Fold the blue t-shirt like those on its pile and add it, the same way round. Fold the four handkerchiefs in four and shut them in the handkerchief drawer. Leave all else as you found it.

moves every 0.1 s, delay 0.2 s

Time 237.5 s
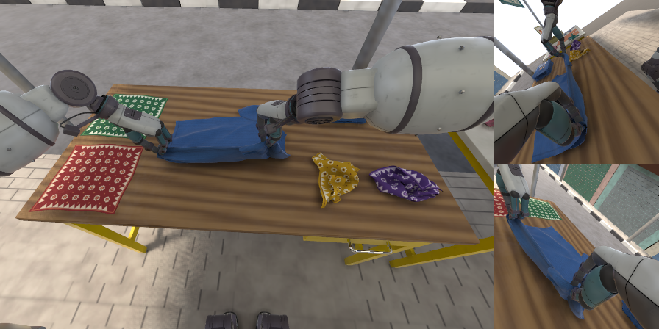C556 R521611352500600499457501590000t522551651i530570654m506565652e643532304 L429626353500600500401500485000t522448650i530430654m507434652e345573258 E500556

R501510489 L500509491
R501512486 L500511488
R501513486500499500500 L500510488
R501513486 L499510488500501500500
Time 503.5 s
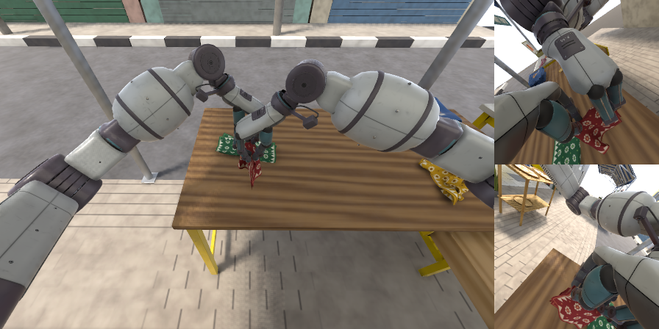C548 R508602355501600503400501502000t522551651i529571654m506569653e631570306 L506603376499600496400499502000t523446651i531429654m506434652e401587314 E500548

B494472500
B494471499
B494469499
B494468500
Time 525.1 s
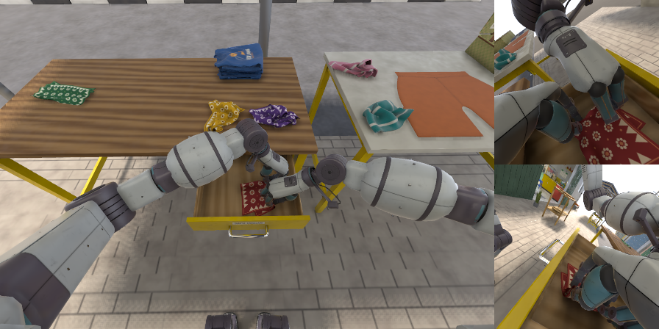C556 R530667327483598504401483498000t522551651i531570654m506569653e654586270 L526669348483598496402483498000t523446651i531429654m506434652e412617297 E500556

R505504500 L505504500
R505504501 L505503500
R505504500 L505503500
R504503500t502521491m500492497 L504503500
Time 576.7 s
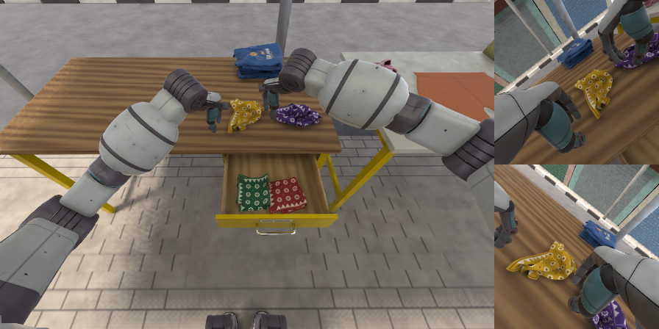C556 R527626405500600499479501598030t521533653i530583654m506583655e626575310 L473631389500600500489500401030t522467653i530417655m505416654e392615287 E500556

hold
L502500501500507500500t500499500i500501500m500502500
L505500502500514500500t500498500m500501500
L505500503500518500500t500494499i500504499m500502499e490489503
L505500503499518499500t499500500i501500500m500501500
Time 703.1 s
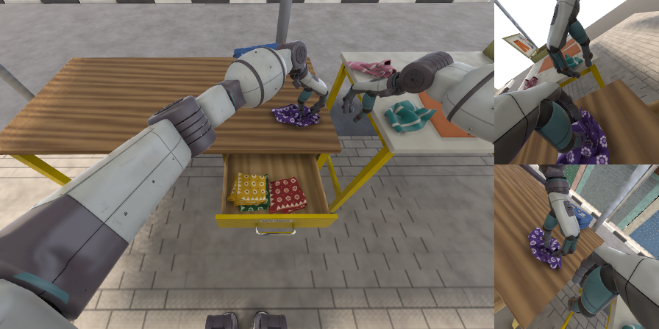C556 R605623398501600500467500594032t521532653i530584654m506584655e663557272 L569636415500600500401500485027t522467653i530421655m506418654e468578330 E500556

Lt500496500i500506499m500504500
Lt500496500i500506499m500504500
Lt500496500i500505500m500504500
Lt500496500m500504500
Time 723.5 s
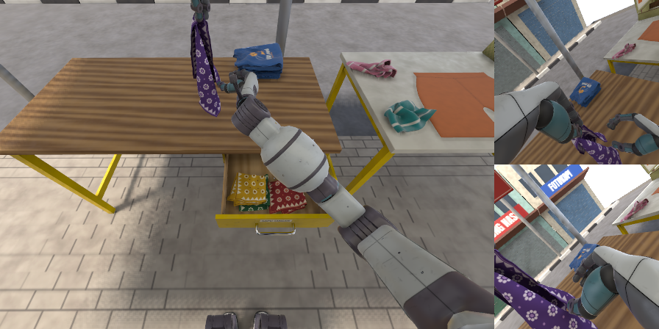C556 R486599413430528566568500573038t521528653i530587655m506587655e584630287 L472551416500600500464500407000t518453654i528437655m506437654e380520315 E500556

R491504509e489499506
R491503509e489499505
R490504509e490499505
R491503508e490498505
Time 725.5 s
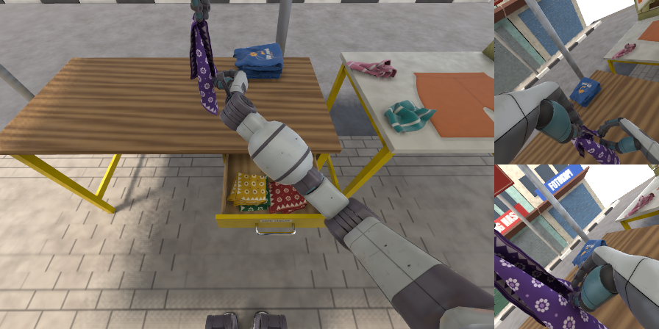C556 R478602420430528566568500573008t521543653i530572655m506569655e575629292 L472551416500600500464500407000t518453654i528437655m506437654e380520315 E500556

Rt500505500i500494500m500494499
Rt500505500i500494500
Rt500505500i500494500
Rt500506500i500494499
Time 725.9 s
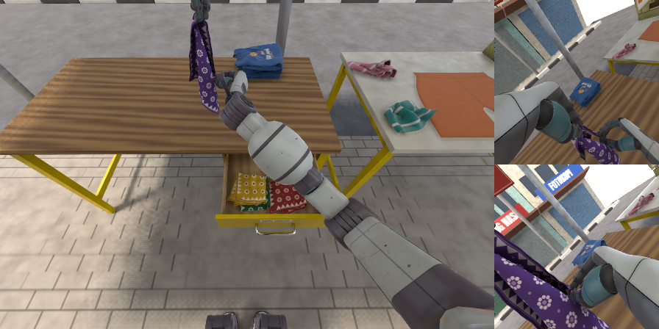C556 R478602420430528566568500573000t521548654i530566655m506562655e575629292 L472551416500600500464500407000t518453654i528437655m506437654e380520315 E500556

Rt501507498i500494498m500498499
Rt502518493i499488495m501494497
Rt503527489i498481492m501491496
Rt504529487i498480491m501491495
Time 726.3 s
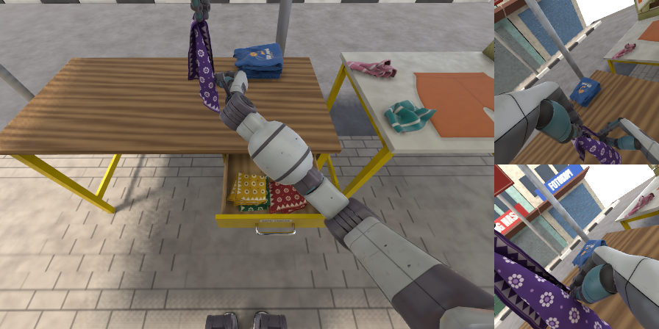C556 R478602420430528566568500573000t521551654i530564655m505561654e575629292 L472551416500600500464500407000t518453654i528437655m506437654e380520315 E500556

Rt504528488
R501500501i501479491m501492496
hold
hold
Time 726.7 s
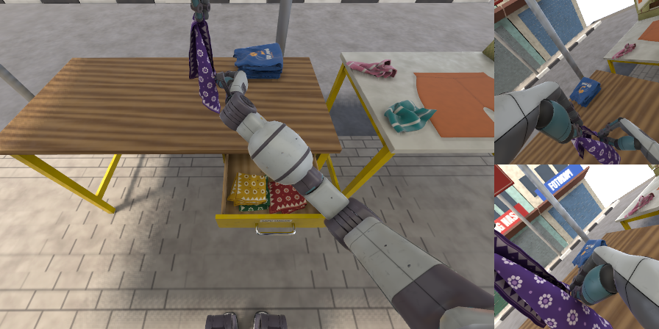C556 R478602420430528566568500573000t520553653i531563655m505559654e575629292 L472551416500600500464500407000t518453654i528437655m506437654e380520315 E500556

Ri496482492
hold
hold
R500500501i501479491
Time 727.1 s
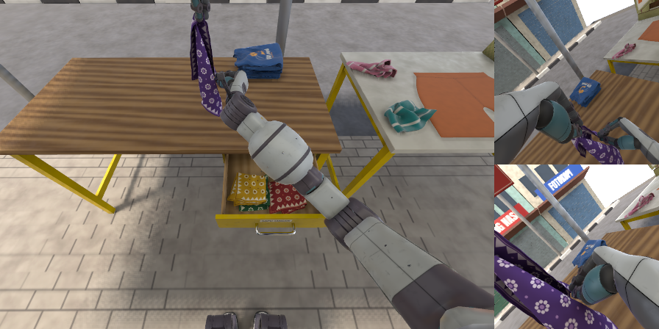C556 R478602421430528566568500573000t519553653i529563655m505559654e575629292 L472551416500600500464500407000t518453654i528437655m506437654e380520315 E500556

R501500501i503479491
hold
hold
hold
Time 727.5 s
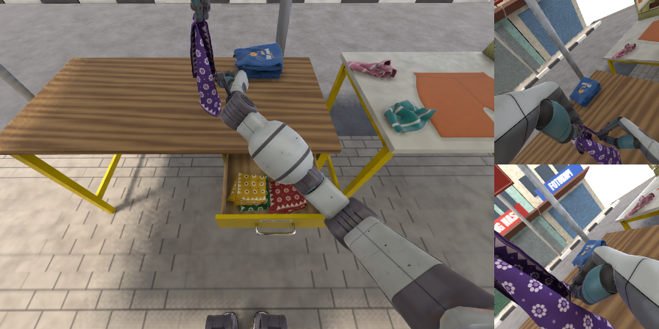C556 R478602421430528566568500573000t519554653i530562655m505559654e575629292 L472551416500600500464500407000t518453654i528437655m506437654e380520315 E500556

hold
hold
hold
hold
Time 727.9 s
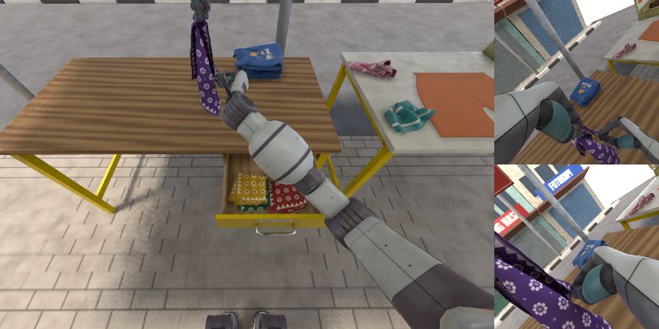C556 R478602421430528566568500573000t519554653i529563655m505559654e576629292 L472551416500600500464500407000t518453654i528437655m506437654e380520315 E500556

hold
hold
hold
hold
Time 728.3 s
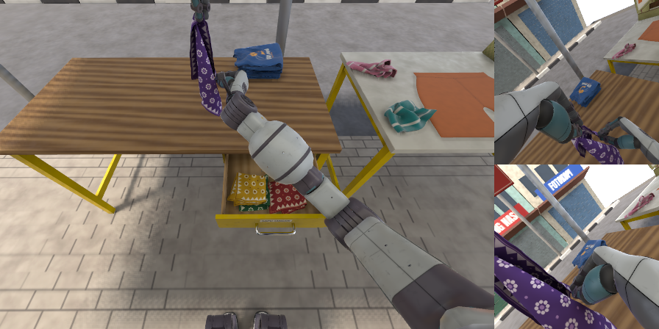C556 R478602421430528566568500573000t519554653i529563655m505559654e576629292 L472551416500600500464500407000t518453654i528437655m506437654e380520315 E500556

hold
hold
R500499501
hold
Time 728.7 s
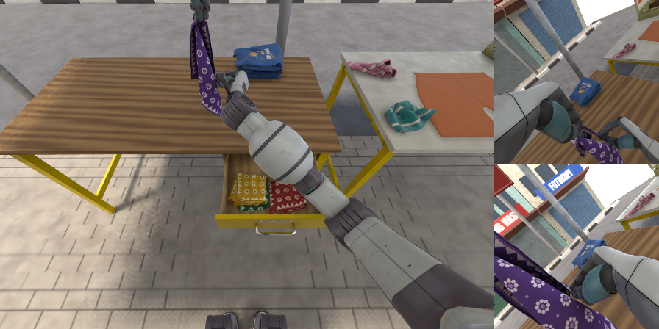C556 R478602421430528566568500573000t519554653i529563655m505559654e576629292 L472551416500600500464500407000t518453654i528437655m506437654e380520315 E500556

hold
hold
hold
hold
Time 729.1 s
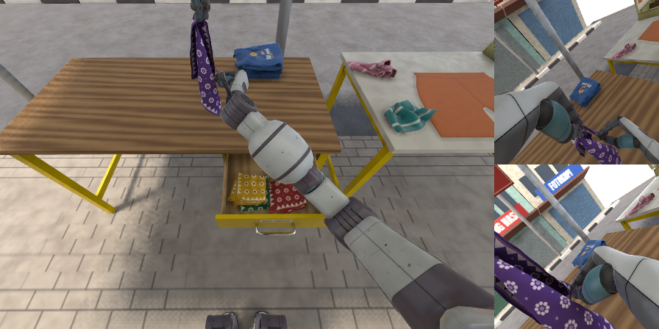C556 R478602421430528566568500573000t519554653i529563655m505559654e575629292 L472551416500600500464500407000t518453654i528437655m506437654e380520315 E500556

hold
hold
hold
R505500501499498496500 L497502501500503500500
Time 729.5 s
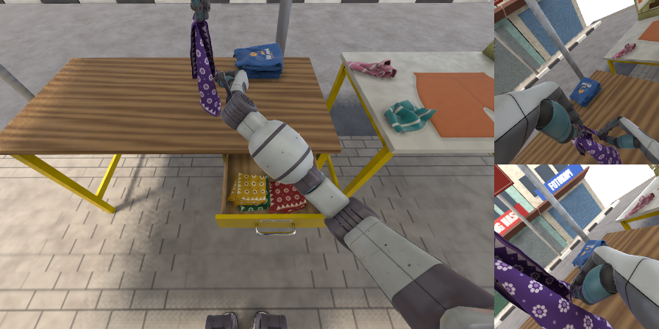C556 R478602421430528566568500573000t519554653i529563655m505559654e575629292 L472551416500600500464500407000t518453654i528437655m506437654e380520315 E500556

R509499503497496493500 L494504503500505500500
R512497505496495491500 L492506504500506500500
R512498505496494490500e525480516 L492506504500507500500e496503497
R512498504497494490500e526479515 L492505503500507500500
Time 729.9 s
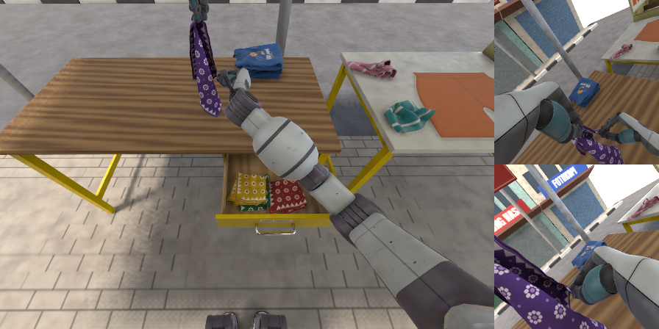C556 R481602422430534563566497575000t519554653i529563655m505559654e579627294 L471552417500600500460500409000t518453654i528437655m506437654e379521315 E500556

R512497504497494490500 L493504503500507500500
R511496504496494490500 L493505503500507500500
R510495504496494491500t503498501i501500500m501505501 L492506504500506500500
R510494504496494491500t502497501i501502500 L492506504500506500500
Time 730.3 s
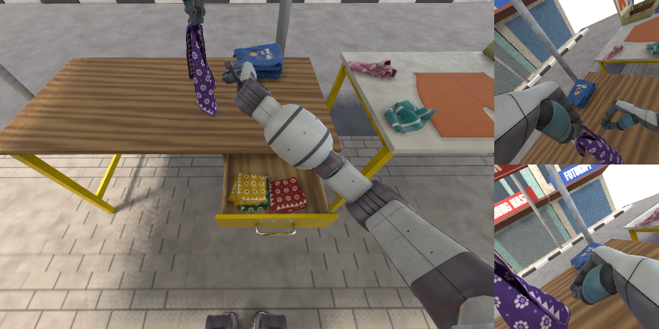C556 R485601423431546555559492580000t519554653i529563655m505559654e588619300 L468554418500600500450500413000t518453654i528437655m506437654e378523314 E500556

R509495504496494490500t502497500i501502500m500505500 L492506503500507499500
R510494504496495490500 L492505503500507500500
R509495503496495491500t501500500 L493505503500506500500
R506496502498496494500t501503499i500498499m500499500 L495503502
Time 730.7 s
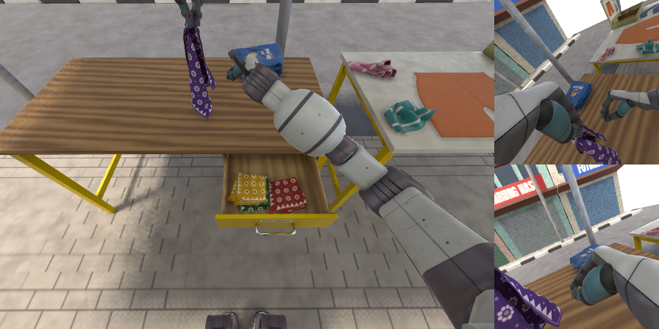C556 R490600425434559547551489585000t520551653i530566655m505564655e595610305 L464556419500600500442500418000t518453654i528437655m506437654e377525313 E500556

Rt502512496i500491497m501496499e506492504
R500500500t502512496 L500500500
Rt501505498i500496498m501498499
Rt501500500i499499500m500501500
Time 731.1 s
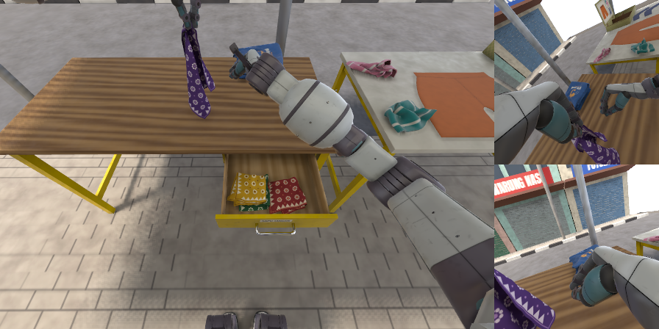C556 R492599425437564543547487588000t520553652i531565655m506563654e599604308 L463557420500600500439500421000t518453654i528437655m506437654e376527313 E500556

Ri499500500 L500500500500501500500
Rt501502499i500498499m500500499
Rt501502499i500498499
Rm500499500
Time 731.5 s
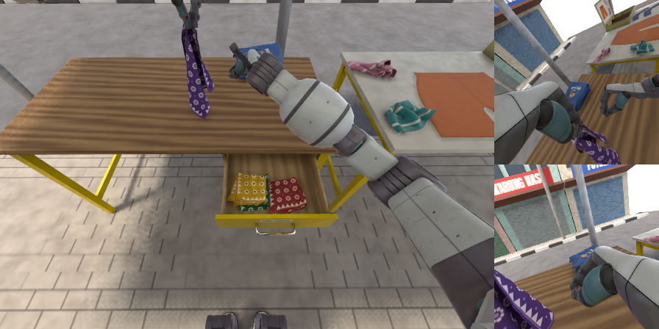C556 R492599425437564543547487588000t520551653i530565655m506564654e599604309 L463557420500600500438500421000t518453654i528437655m506437654e377527313 E500556

R501500498500501502500t501500500i500501500m500501500 L501499500500496500500
R502499493501503505500t501492501i501508501m500508501 L502497499500491500500
R503499490502504507500t501485500i500514501m500511500 L502495498500488500500
R504498489502505508500t500484501i499514500m500513500 L502495498500488500500e499489498
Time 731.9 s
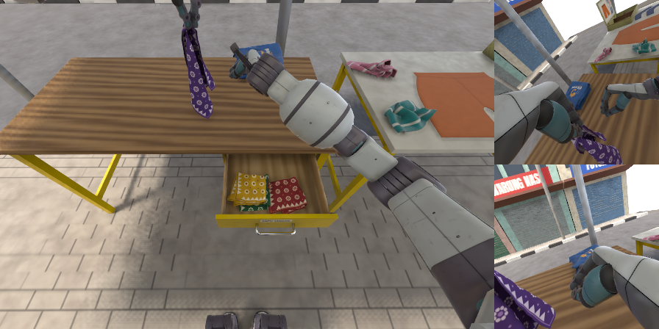C556 R492599425436563544548488587000t520551652i531566655m506564654e599604308 L463557420500600500441500419000t518453654i528437655m506437654e377527313 E500556

R504498489502505508500t500489500i499510499m500510500 L503495498500488501500
R503498489502504508500 L503495499500487501500
R503500490502504508500i500502500 L503496499500487500500
R503499490501504508500t501501500i499499500e500513488 L503496499501487500500
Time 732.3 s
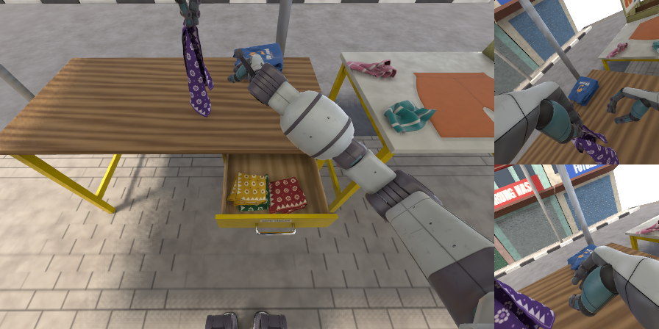C556 R493598420432554550555491583024t521535653i530581655m506579654e599611303 L464555420500600499457500410000t518453654i528437655m506437654e376523313 E500556

R501499490502504507500t501498500i499502500m500504500e498512489 L502496499501488500500
R497498490503504506500t500495500i500505500m500506500 L503496499500489500500
R494500491503504505500i500505500 L502496499500490500500
R493499492502503505500 L503497499500491501500
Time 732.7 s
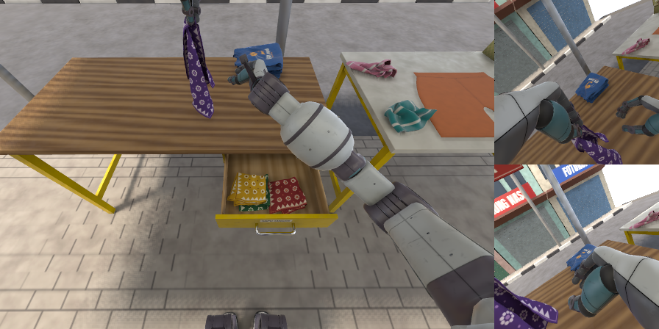C556 R494597416430546555560495580028t521534653i530582655m506582654e599616297 L465554419500600500474500403000t518453654i528437655m506437654e377521313 E500556

R494500492502503505500 L502498499500491501500
R494499491503503506500 L503497499500491501500
R494500491503503506500 L503497498500490500500
R494499491503504505500 L503496499500490500500
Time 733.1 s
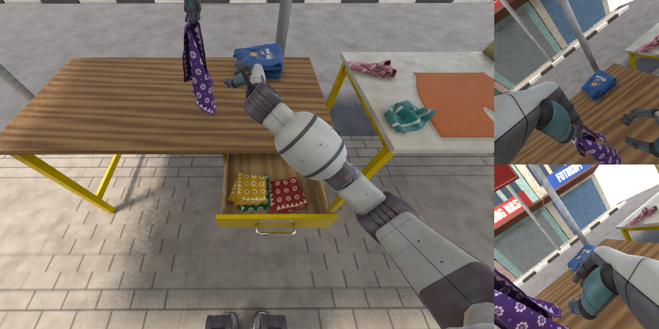C556 R492596413429538559564497577036t521530653i530586655m506586654e595622293 L466552419500600500487500401000t518453654i528437655m506437654e379519314 E500556

R494499491503504505500e489511491 L502497499500491500500e505492503
R493500491503503505500 L502497499500491500500
R496500494502502504500 L502498499500493501500
R498500497
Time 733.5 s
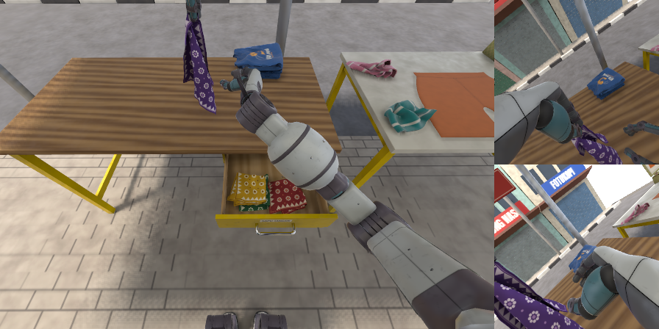C556 R489595409430530564567499574036t521530653i530586655m506586654e590627289 L467551418500600500501500400000t518453654i528437655m506437654e381517315 E500556

L501500500500499500500
hold
hold
hold
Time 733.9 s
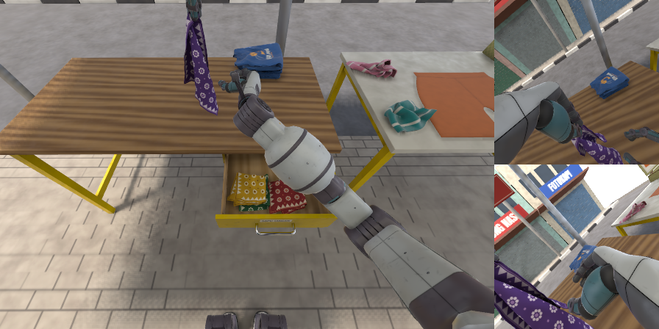C556 R488595408430528565568500573036t521530653i530586655m506586654e588629287 L467551418500600500506500400000t518453654i528437655m506437654e382515316 E500556

hold
hold
hold
hold
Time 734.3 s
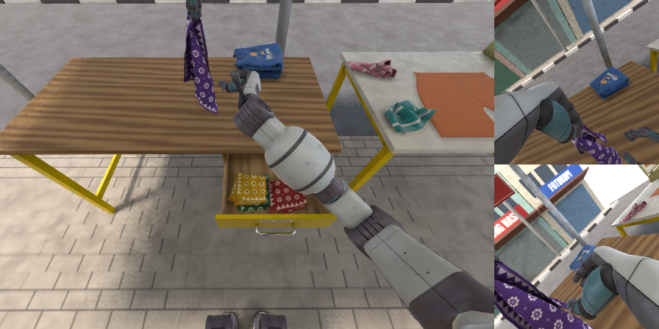C556 R488595408430528565568500573036t521530653i530586655m506586654e588629287 L467551418500600500506500400000t518453654i528437655m506437654e382515316 E500556

hold
hold
hold
hold
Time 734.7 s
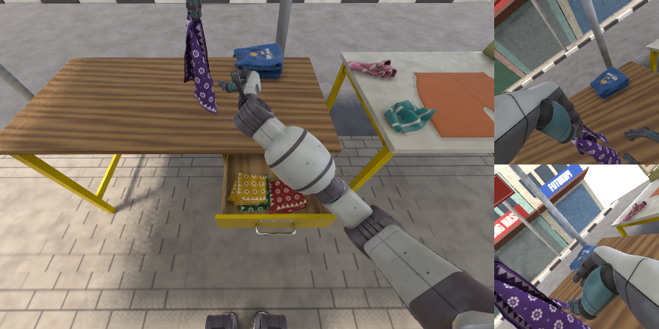C556 R488595408430528565568500573036t521530653i530586655m506586654e588629287 L467551418500600500506500400000t518453654i528437655m506437654e382515316 E500556

hold
hold
hold
hold
hold
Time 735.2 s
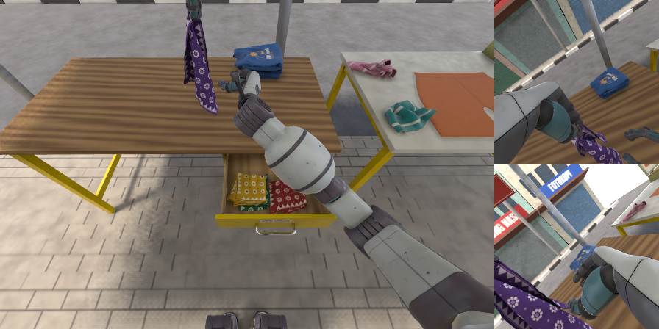C556 R488595408430528565568500573036t521530653i530586655m506586654e588629287 L467551418500600500506500400000t518453654i528437655m506437654e382515316 E500556

hold
hold
hold
hold
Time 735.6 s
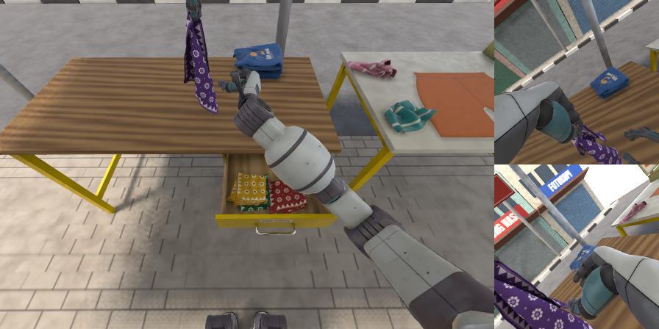C556 R488595408430528565568500573036t521530653i530586655m506586654e588629287 L467551418500600500506500400000t518453654i528437655m506437654e382515316 E500556

hold
hold
hold
hold
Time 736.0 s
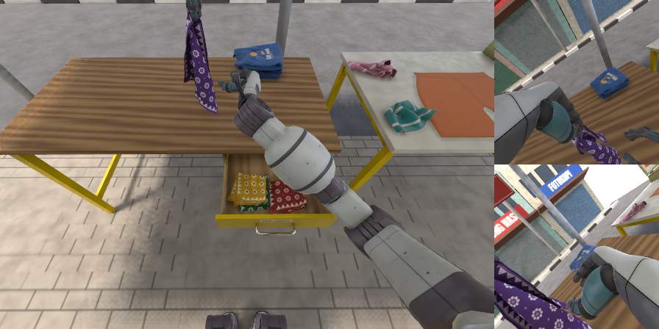C556 R488595408430528565568500573036t521530653i530586655m506586654e588629287 L467551418500600500506500400000t518453654i528437655m506437654e382515316 E500556

hold
hold
hold
hold
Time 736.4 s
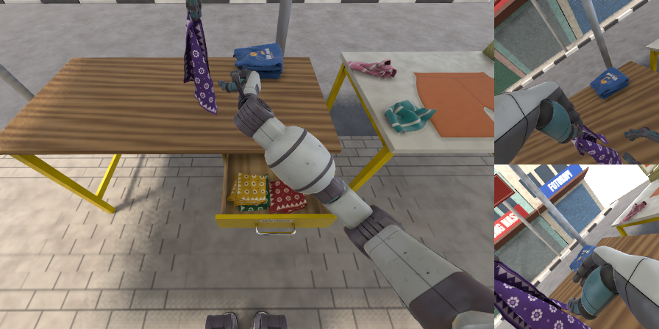C556 R488595408430528565568500573036t521530653i530586655m506586654e588629287 L467551418500600500506500400000t518453654i528437655m506437654e382515316 E500556

R495504509
R491508518500501500500
R488510522
R488510521e486497510
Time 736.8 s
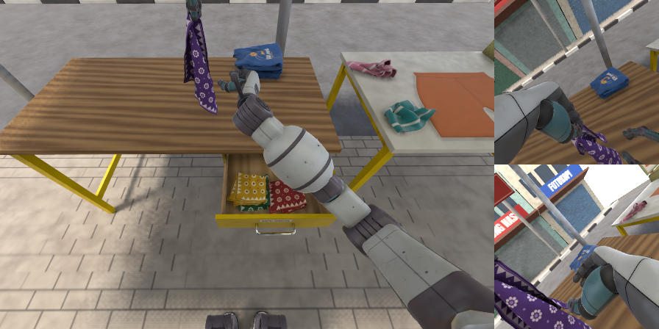C556 R487596411430528566568500573036t521530653i530586655m506586654e587629287 L467550418500600500506500400000t518453654i528437655m506437654e382515316 E500556

R488508516e488496509
R488505512e488497507
R487504509e487499505
R486504508e487499505
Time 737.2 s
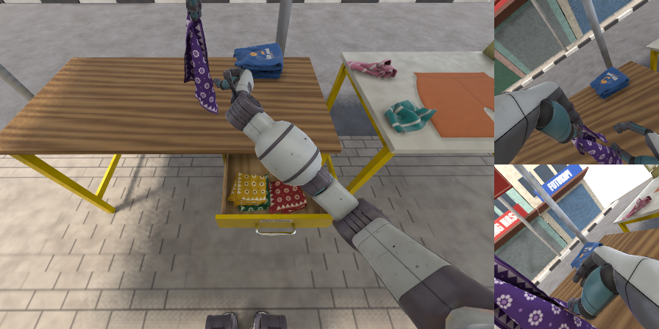C556 R482600418430528566569500573036t521530653i530586655m506586654e581628291 L467551418500600500506500400000t518453654i528437655m506437654e382515316 E500556

R488504507
R489502505
R490502504
R490501504
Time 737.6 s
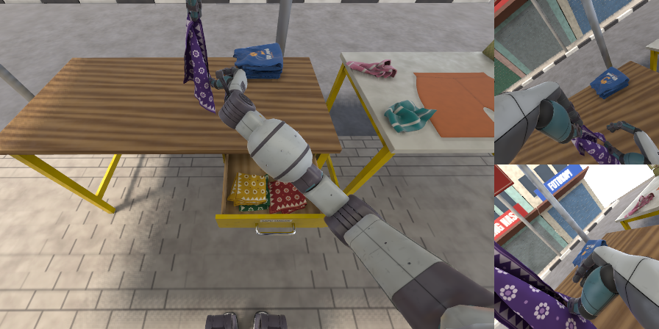C556 R477601422430528566569500573036t521530653i530586655m506586654e575628294 L467551418500600500506500400000t518453654i528437655m506437654e382515316 E500556

R492501508
R495501513
R497501516e496493509
R497501514
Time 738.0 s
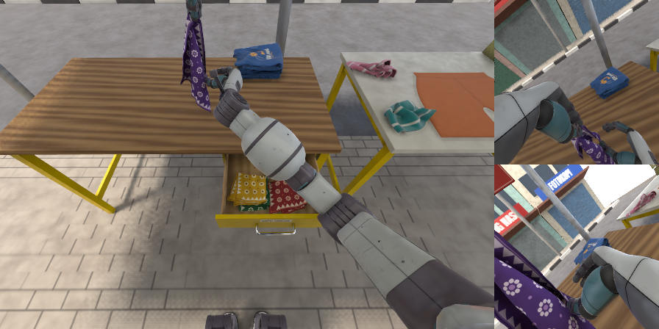C556 R473602425430528566569500573036t521530653i530586655m506586654e571628295 L467551418500600500506500400000t518453654i528437655m506437654e382515316 E500556

R499500508
R500499503
hold
hold
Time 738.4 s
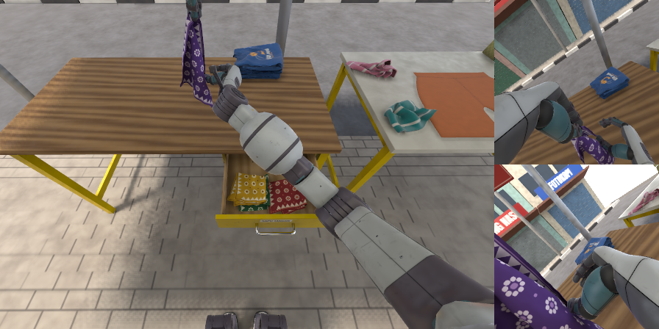C556 R472602429430528566569500573036t521530653i530586655m506586654e569625298 L467551418500600500506500400000t518453654i528437655m506437654e382515316 E500556

hold
hold
hold
hold
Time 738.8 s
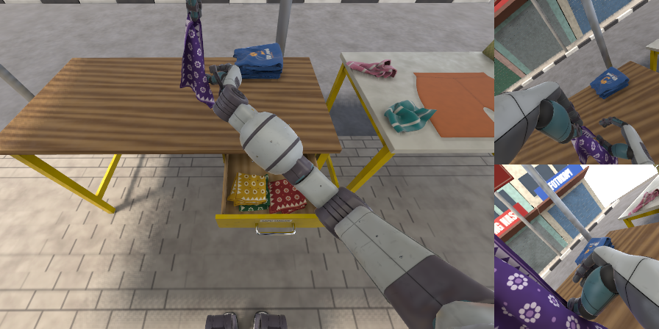C556 R472602429430528566569500573036t521530653i530586655m506586654e569625298 L467551418500600500506500400000t518453654i528437655m506437654e382515316 E500556

hold
hold
hold
hold
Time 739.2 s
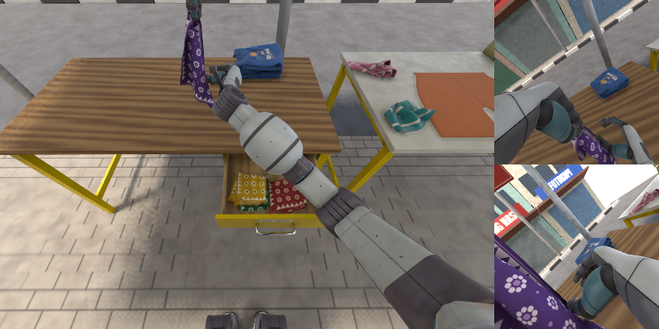C556 R472602429430528566569500573036t521530653i530586655m506586654e569625298 L467551418500600500506500400000t518453654i528437655m506437654e382515316 E500556

hold
hold
hold
hold
